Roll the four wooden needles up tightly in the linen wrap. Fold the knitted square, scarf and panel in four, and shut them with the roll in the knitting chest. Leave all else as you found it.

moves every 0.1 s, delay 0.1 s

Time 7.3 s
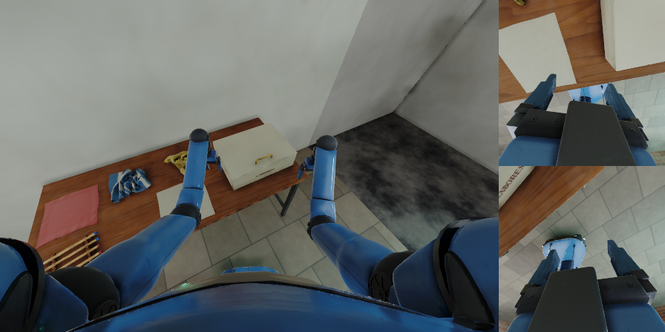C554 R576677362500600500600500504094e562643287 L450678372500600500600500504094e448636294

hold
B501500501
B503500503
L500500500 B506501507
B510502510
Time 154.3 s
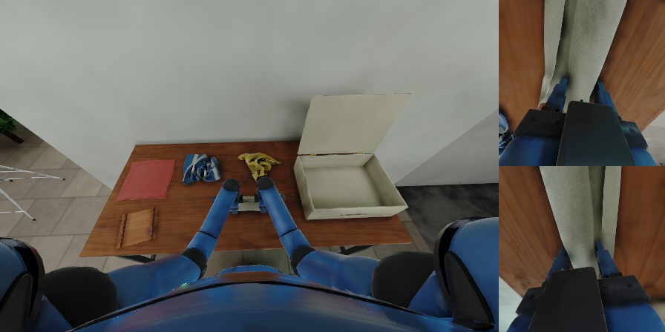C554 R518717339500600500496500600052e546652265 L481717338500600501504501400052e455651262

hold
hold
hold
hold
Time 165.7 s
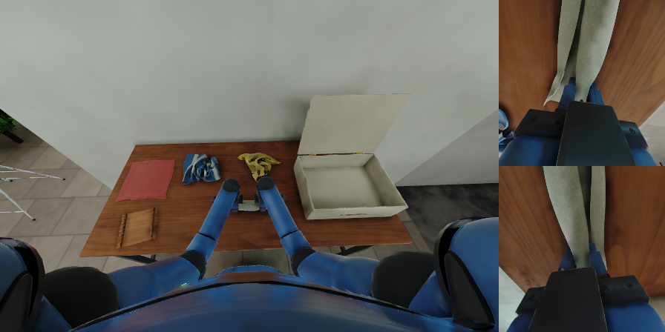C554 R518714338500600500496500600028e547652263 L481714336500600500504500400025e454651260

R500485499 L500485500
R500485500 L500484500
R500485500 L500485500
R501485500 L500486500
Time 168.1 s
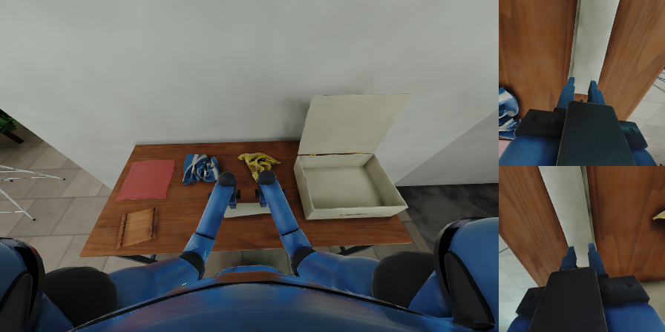C554 R518702338500600500496500600026e547652264 L480702336503600500504500400029e453652260

L500500500
hold
L499500500500500499504
L496499499500500497500
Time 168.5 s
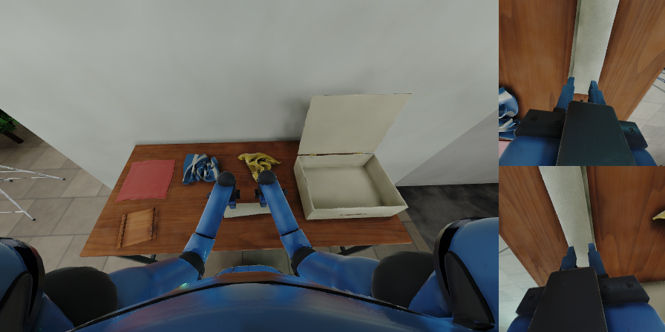C554 R518702338500600500496500600026e547652264 L480702336504600500504500400033e453652260

L493499498500500494508
L490500498501500491500
L487500498501500489510
L485499498501500487500
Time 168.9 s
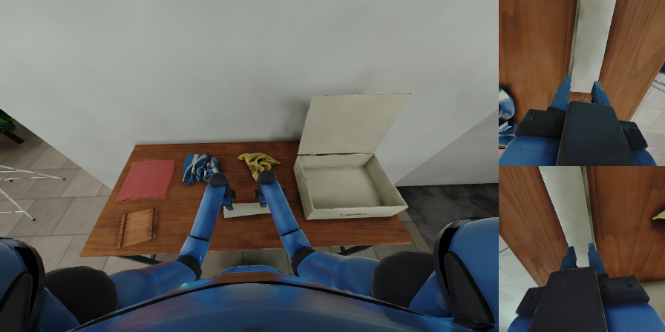C554 R518702338500600500496500600026e547652264 L475702335517599501504500400051e450653256

L483499497500500486511
L483499497500500485500
L484500497501500485510
L484504497501500485500
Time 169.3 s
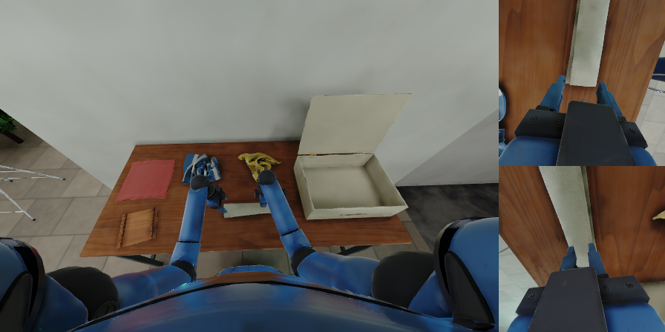C554 R518702338500600500496500600026e547652264 L468702334539592502504500400073e446653253

L485507497501500486510
L487512497500500486500
L488515497500500486507
L489516498501500487500
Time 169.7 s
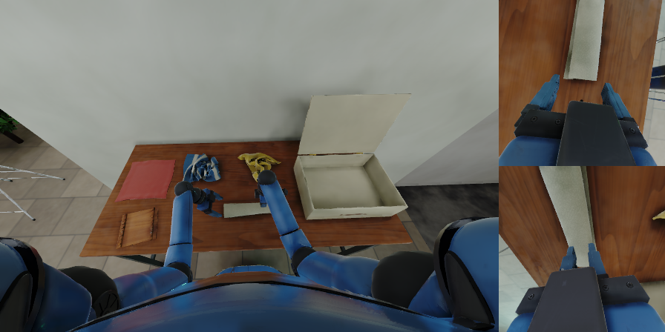C554 R518702338500600500496500600026e547652264 L463706333556583502504500400089e444653253

L491515498501500489504
L494512498500500491500
L496508499500499494500
hold
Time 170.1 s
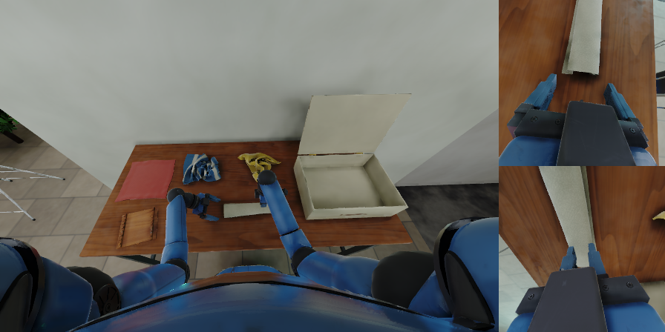C554 R518702338500600500496500600026e547652264 L459712332569573503504500400094e442653255

L499500499500500500500
hold
L500500500
hold
hold
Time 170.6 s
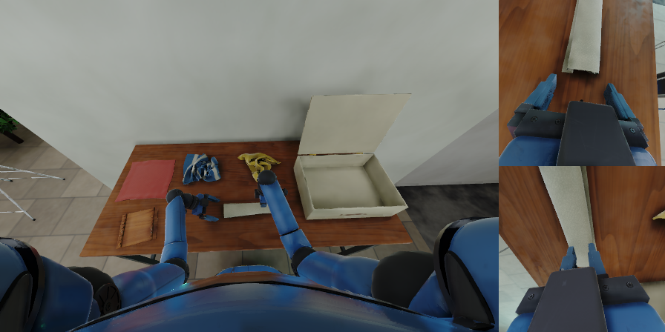C554 R518702338500600500496500600026e547652264 L459712332569572503505500400094e441653255

R500500503 L502498502500500503495
R501501506 L504496504500500506485
R502502509 L507494507500500510500
R503502511 L509493509499500513472
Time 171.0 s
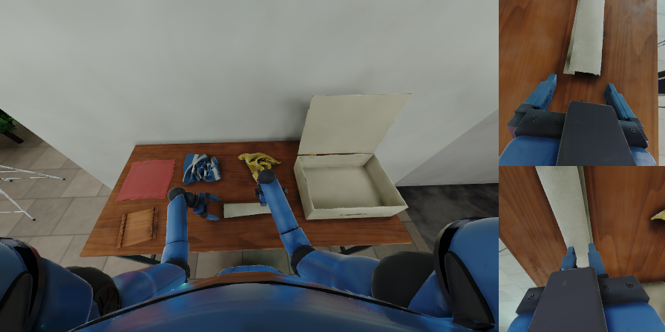C554 R519703339500600499496501600026e546652265 L460711333565576503505500400094e442653255

R503503513 L510491510499500515500
R503504515500500500503 L510490511499500516480
R502504516 L511490512499500517500
R502505515 L512491513499500517489
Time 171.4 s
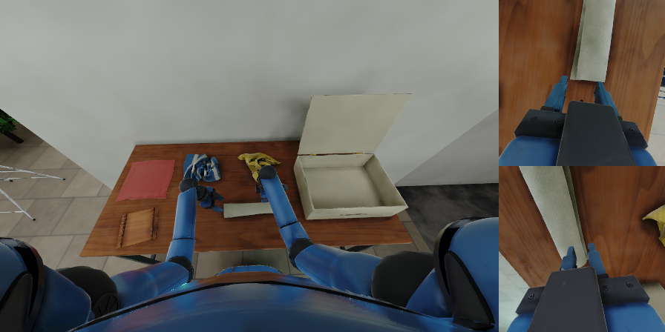C554 R520705346500600499496501600026e545650271 L465707339542591502505500400054e445652258

R503507514501500500500 L515495513500500517500
R503509512 L518499514500501517491
R502512508 L520504515499500517500
R501514504 L522508516499500516495
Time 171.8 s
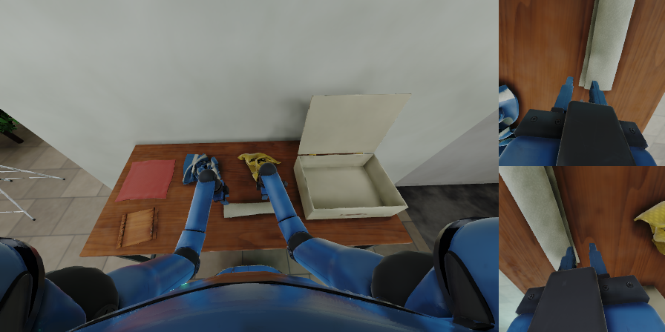C554 R521709352500600500496500600029e544648275 L472706345517599501504500400034e451650266

R500514502 L520513513500500514500
R500512500 L515516510500500511500
R500509500 L508516505500500506500
R499507500 L502514502
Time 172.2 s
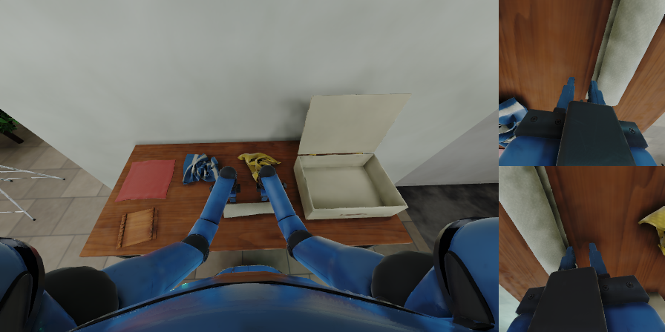C554 R521714352500600500496500600029e544648276 L479713349500600500504500400029e456647273

R499506499 L499511500
R500505499 L500507499500500500500
R500504499 L500504499
R500502498 L500502498
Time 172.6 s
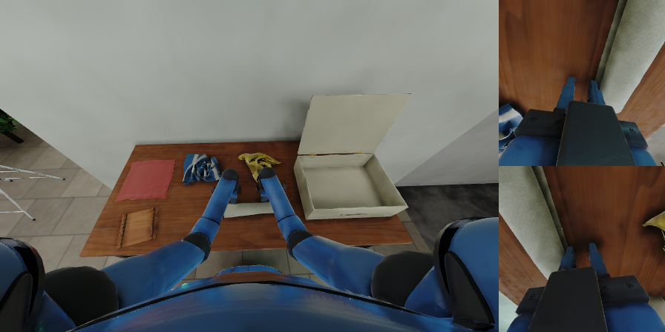C554 R521717352500600500496500600029e544648276 L479717349500600500504500400029e457647273

R500501496 L500501496
R500500496 L501500496
R500500496 L500500496
R500500497 L500501497
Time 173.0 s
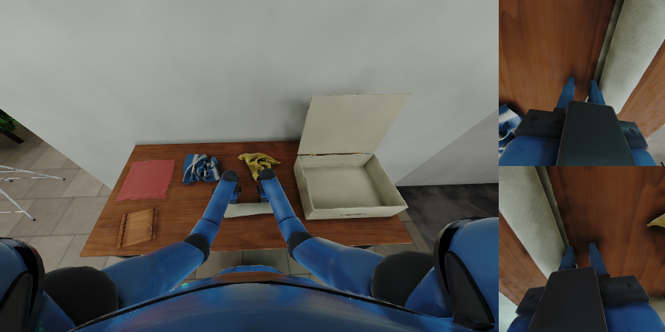C554 R521717350500600500496500600029e545648275 L479717348500600500504500400029e456648272

R500501499 L500502498
R500502500
L500501500
hold
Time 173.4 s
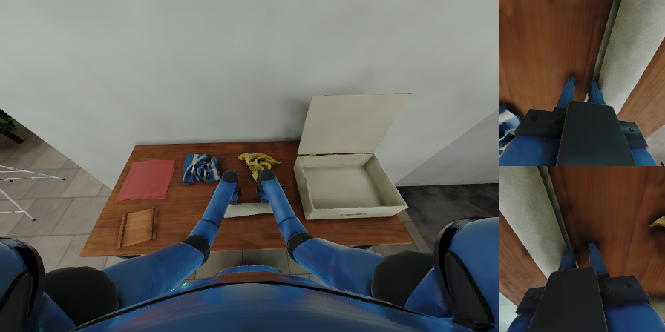C554 R521718350500600500496500600029e545649274 L479718347500600500504500400029e456648272

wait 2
R500500500
R500501500 L500501500
R500502500 L500502500
R500503499 L500503500
hold
L500502500
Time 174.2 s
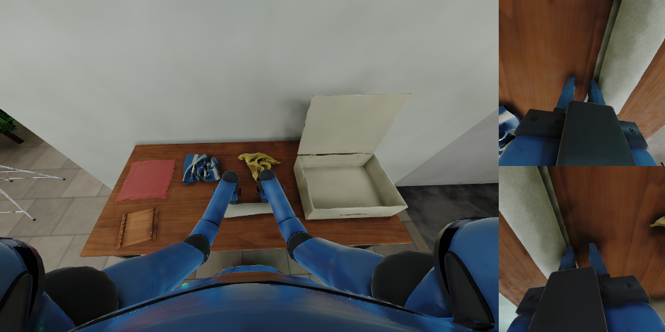C554 R521718351500600500496500600028e545648275 L479718348500600500504500400029e456648273

R501503501
L500502501
R500502502 L500502503
R500502504 L500502504
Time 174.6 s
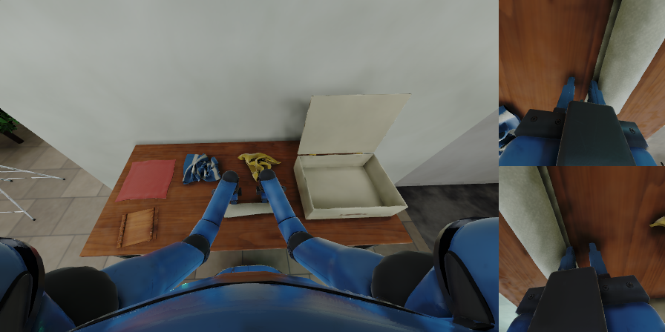C554 R521718351500600500496500600029e545648276 L479718348500600500504500400029e457647273

R500502506 L500502505
R500502506 L500502507
R500503507 L499502508
R500502507 L499502507
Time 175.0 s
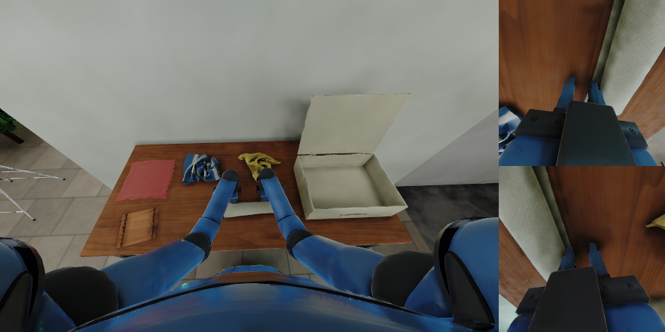C554 R521718353500600500496500600029e544647278 L479718350500600500504500400029e457646275

R500502507 L499502507
R500503508 L499502508
R500503508 L499502508
R499502508 L500502508
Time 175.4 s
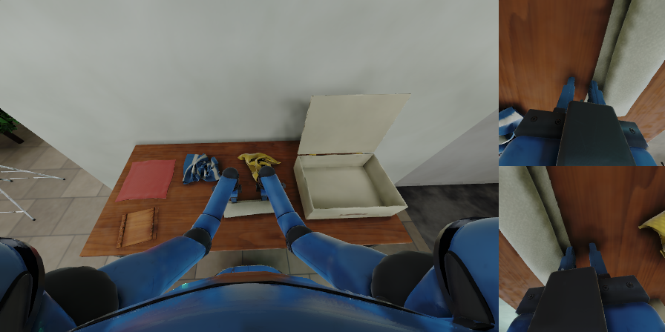C554 R521718356500600500496500600029e543646281 L479718353500600500504500400029e457645278

R499502507 L500502507
R500502507 L499502507
R500502506 L499502506
R500502506 L499502506
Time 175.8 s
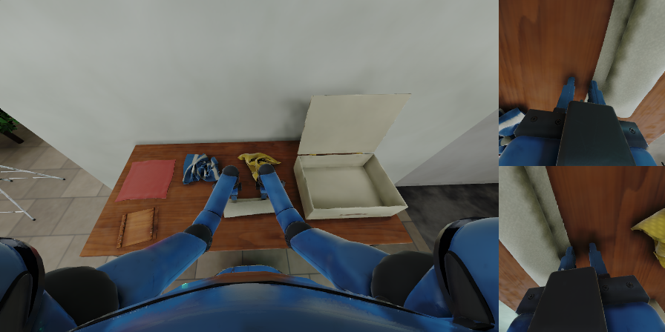C554 R521718359500600500496500600029e543645284 L479718356500600500504500400029e458643281

R500502505 L499502505
R500503503 L500502504
R500502502
hold
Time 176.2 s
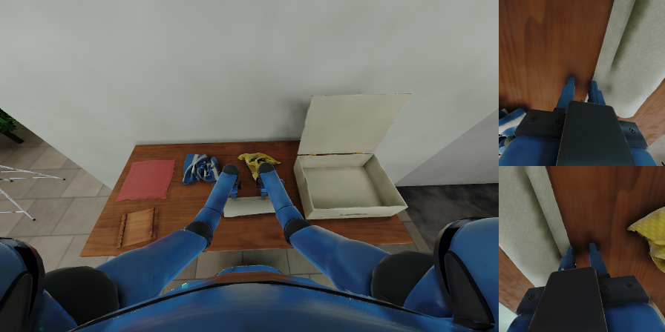C554 R520718360500600500496500600029e542644285 L479718358500600500504500400029e458643283

hold
hold
hold
hold
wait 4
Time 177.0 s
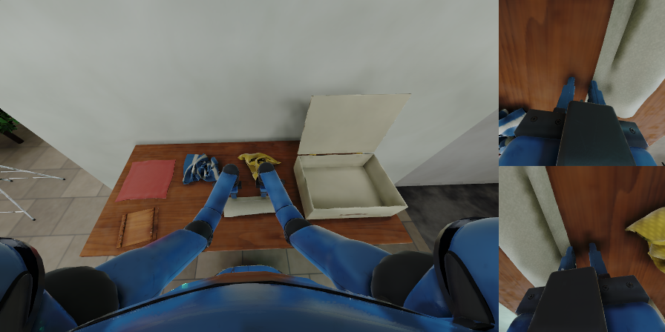C554 R520718360500600500496500600029e542644285 L479718358500600500504500400029e458643283

hold
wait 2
R501500500 L499500501
R501498499 L499497500
R500496498 L499495498
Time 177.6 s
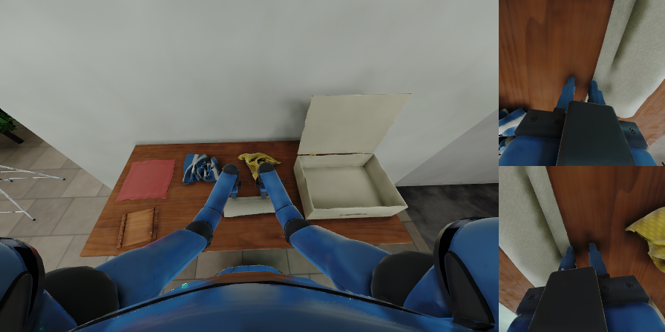C554 R521718360500600500496500600029e542644284 L479718358500600500504500400029e458643282

R500494496 L500494496
R500494493 L500495493
R501496489 L501496490
R501498487 L501498487
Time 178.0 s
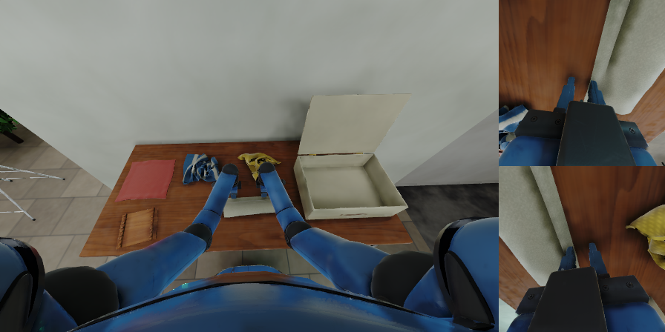C554 R521716358500600500496500600029e543646281 L478716355500600500504500400029e457645278

R500500487 L500500487
R500501489 L500502489
R500503492 L500503492
R500505495 L500504495
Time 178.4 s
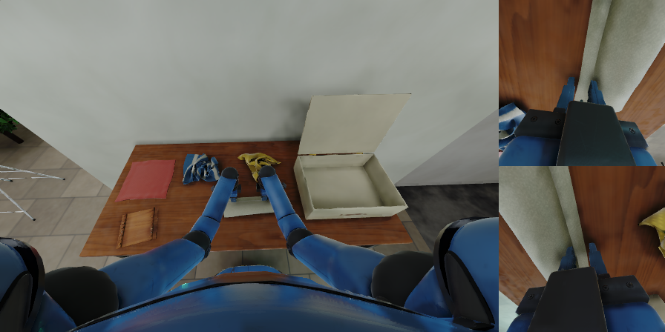C554 R521716353500600500496500600029e544648276 L479716350500600500504500400029e457647274

R500505498 L500505497
R500505499 L500505499
R500503500 L500504500
R500502500
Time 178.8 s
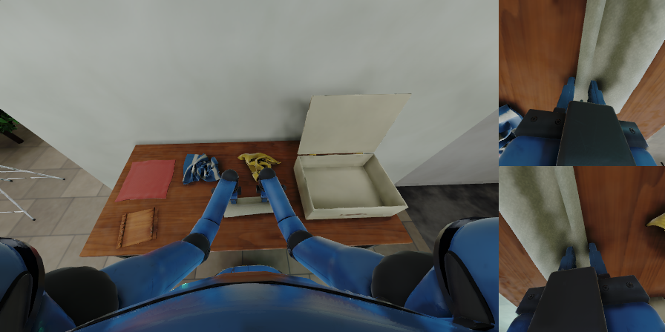C554 R521718351500600500496500600029e544648276 L479718349500600500504500400029e457647273

R500501500500500500497 L500500500500500500497
R500500500500500500509 L500500500500500500496
L500500500500500500490
hold
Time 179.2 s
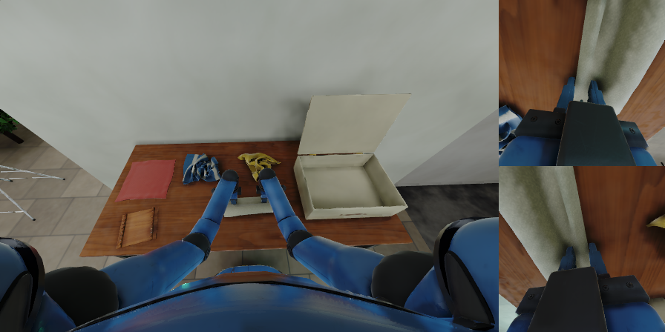C554 R521718352500600500496500600029e544648276 L479718349500600500504500400029e457647274

L500500500500500500506
hold
hold
hold
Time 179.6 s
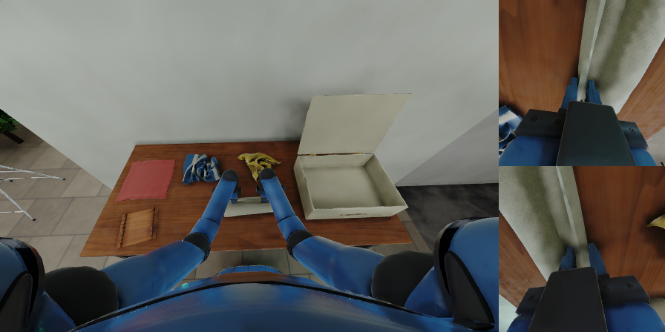C554 R521718352500600500496500600028e544648276 L479718349500600500504500400025e457647273

hold
R500501500 L500501500
R500502500 L500502500
hold
hold
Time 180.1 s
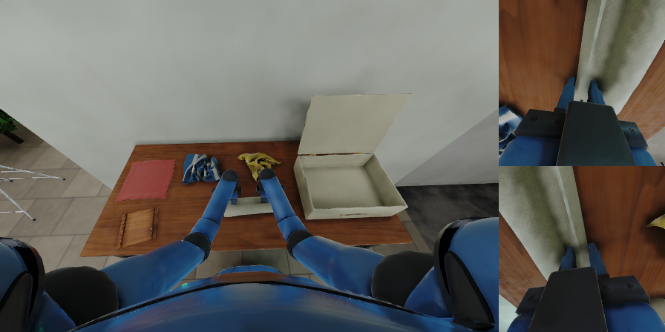C554 R521718352500600500496500600028e544648276 L479718349500600500504500400028e457647274

R500503500 L500503500
R500503500500500500496 L500503500500500500496
hold
R500502500
hold
R500503500
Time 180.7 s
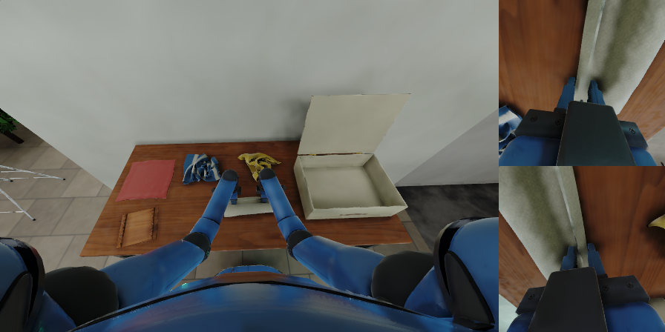C554 R521718352500600500496500600024e544648277 L479718349500600500504500400024e457647274

hold
R500503500500500500496 L500503500501500500495
hold
R500503499500500500495 L500503499500500500496
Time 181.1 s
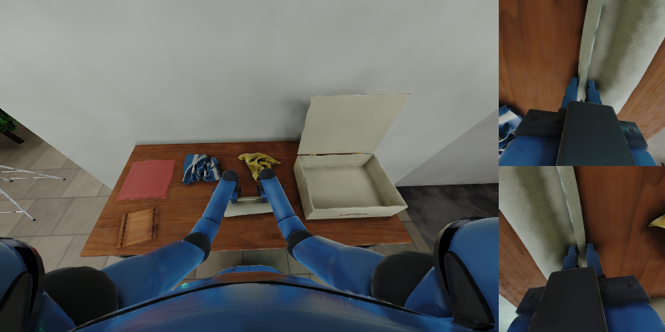C554 R521718352500600500496500600020e544648277 L479718350500600500504500400019e457647274

R500503498 L500503498
R501503497500500501497 L500503497500500500497
hold
R500503497500500500497 L500503497500500500497
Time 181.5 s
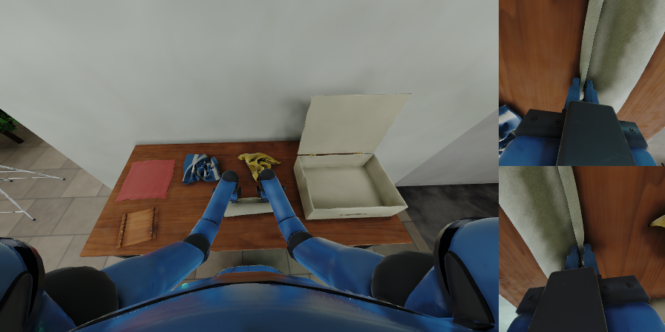C554 R521718351500600500496500600012e545648275 L479718349500600500504500400012e456647273

R500503496 L500504496
R500503497500500500497 L500504496500500500497
R501503497 L500504496
R501503497 L500504496499500500500
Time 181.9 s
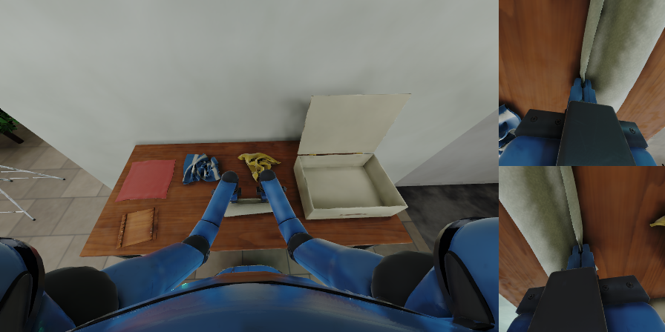C554 R521718350500600501496499600006e545649274 L479718348500600501504501400006e456648272

R501503496 L500504495
R500503496
R500504496 L500504496
L500503495
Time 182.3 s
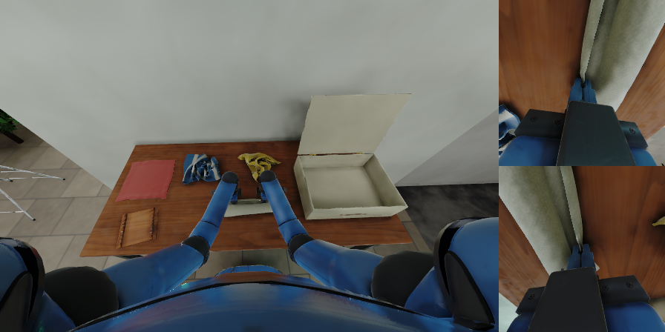C554 R521718349500600501496499600006e545649273 L479718347500600501504501400006e456648271

R501503497 L500504496
hold
hold
R500500497 L500501498
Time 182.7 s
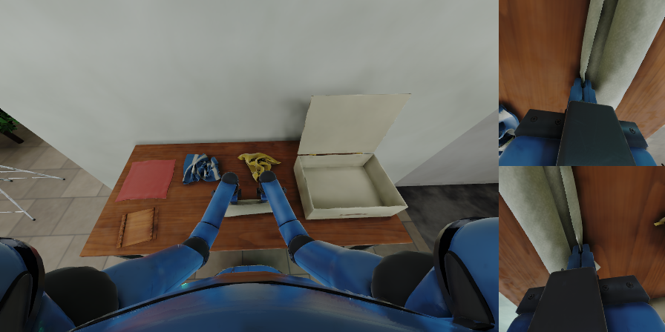C554 R521718349500600501496499600006e545649273 L479718346500600500504500400006e456648271

R500496496 L500497497
R500492497 L500492497
R500489498 L500489498
R500486497 L500486497
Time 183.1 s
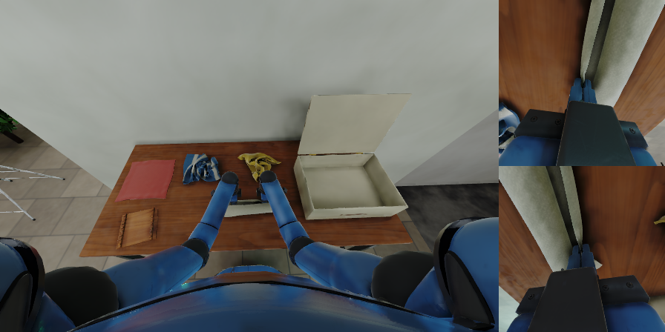C554 R521715347500600500496500600006e546650271 L479715345500600500504500400006e456649269

R500482496 L500483495
R500481493501500500500 L500481493502500500500
R501480491503500500500 L501480492504500500500
R501481489504500500500 L501481489504500501500
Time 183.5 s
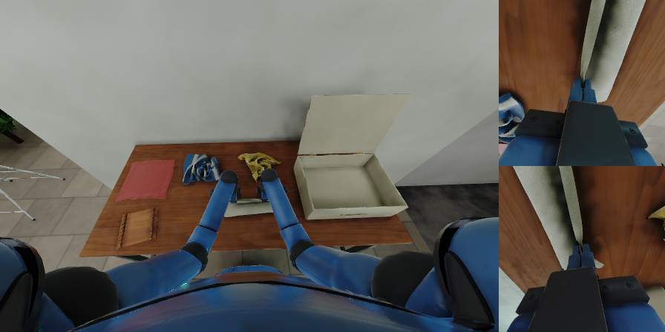C554 R521707344500600503496497600006e547651266 L479707342500600503504503400006e455650264

R500482487505500500500 L500481486504500501500
R500483483505500500500 L500483483504500500500
R501484481504500500500 L501485481504500500500
R501487480504500500500 L501487480505500500500
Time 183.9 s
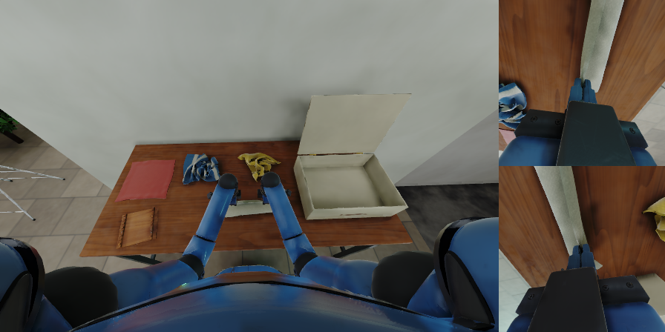C554 R522699337499599510496490599006e549653257 L479699335500600510504510401006e452653255

R501490478504500500500 L501490478505500500500
R501494476505500500500 L501494476505500500500
R501498474506500500500 L501497474506500500500
R501501474507500500500 L501501474506500501500
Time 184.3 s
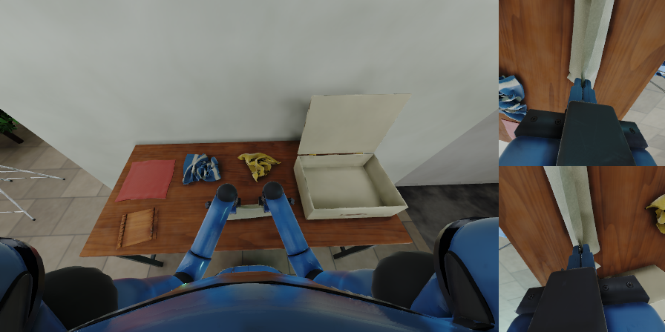C554 R522696327499598518496482598006e554654244 L480696325500598519504519402006e448654242

R501504475507500501500 L501504475506500501500
R501508476506500501500 L501508477507500500500
R501510478506500500500 L501511478507500500500
R501512479507500500500 L500513479507500500500
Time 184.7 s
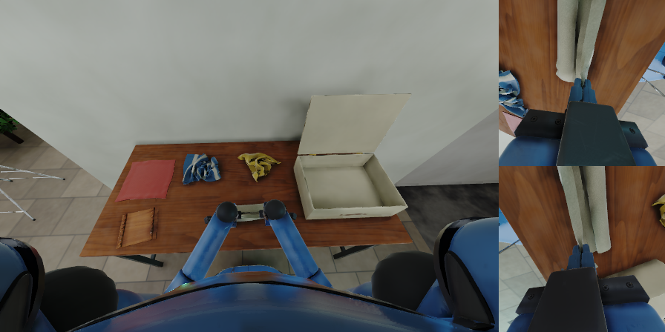C554 R522699317499596528496472596006e561653231 L480699315498596529504529404006e441654230

R501514480507500501500 L500514480506500500500
R501516483507500501500 L501516483506500500500
R501518485506500500500 L501517485507500500500
R500519487505500500500 L500518487506500500500
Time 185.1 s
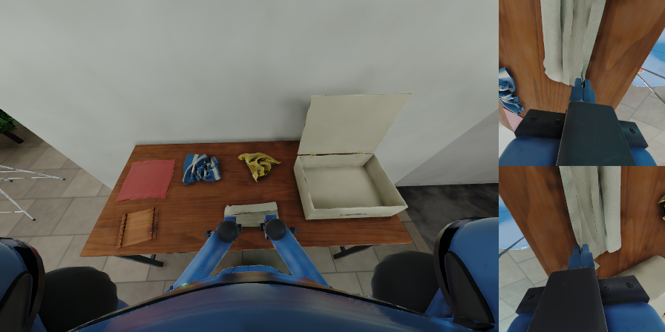C554 R523706309498592538496462592005e570650222 L481706307498592538504538408005e433652221

R500518491505500500500 L500518490505500500500
R500516493505500500500 L500517493504500500500
R500515495505500501490 L500515495504500500490
R500513496 L500512496504500500500
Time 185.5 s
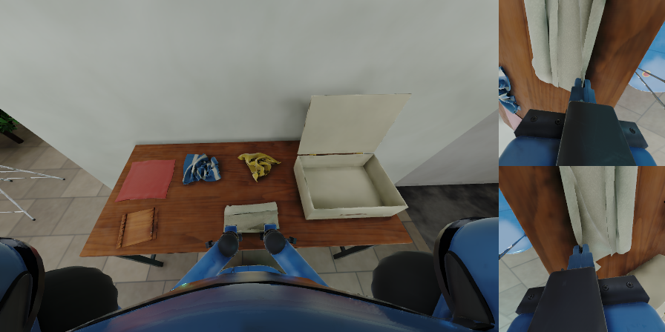C554 R523713305498589545496455589005e576648219 L481713303498589545504545411005e428650219

R501510497502499500500 L500510497
R501505498 L500506498501501500500
hold
R500500500 L500500500
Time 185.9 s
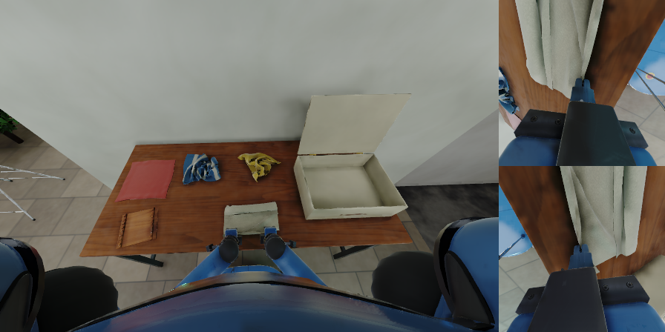C554 R523716305498588547496453588002e577648219 L481716302498588547503547412002e427650219

hold
hold
hold
hold
R499497501 L500497501499500500500
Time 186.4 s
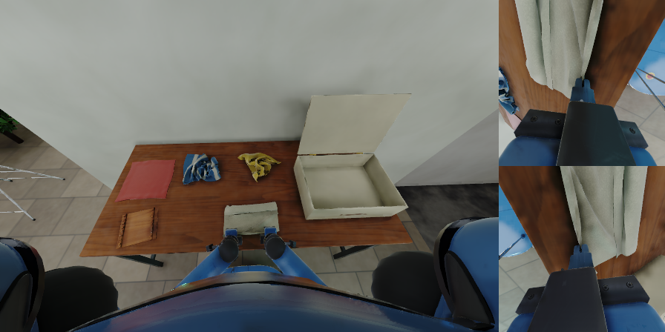C554 R523716305498588547496453588002e577648219 L481716303498588547504547412002e427650219

R499494502498501500500 L500493501498500500500
R500491503496501500500 L500490501497500500500
R500488504496500500500 L500488502496500500500
R500485506495500499500 L500486504494500500500
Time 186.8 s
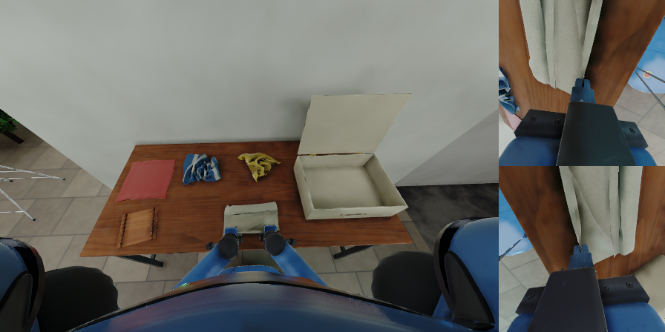C554 R523712306498590543496457590002e574649219 L481712303499590543504543410002e428650219

R499484507493500499500 L500484506493500500500
R499482509493500500500 L500482508493500500500
R500481512493500500500 L499481510493499500500
R500481514493500499500 L499481512493499500500
